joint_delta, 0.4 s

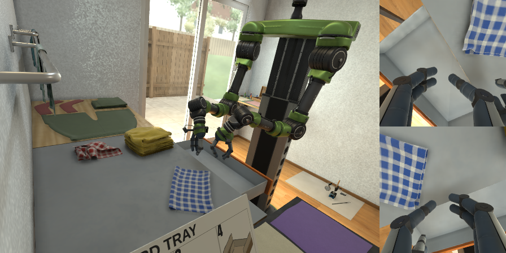R joints -6 14 92 33 -83 125, 577 -106 901, 0 0 -100, -44 -90 0, 24, tips 0 -21 146, 12 20 146, -12 20 146. L joints -24 6 103 15 -72 158, 507 -1 901, -1 0 -100, 69 -72 0, 21, tips 0 20 145, 12 -19 146, -12 -19 146. Torso joints 678. Base. Camera 1280 486 1382, -68 -64 -36, -71 69 12

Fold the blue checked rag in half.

R498497505499499502501t500500500i500500500m500500500 L500497505500499500501t500500500i500500500m500500500 B571421564
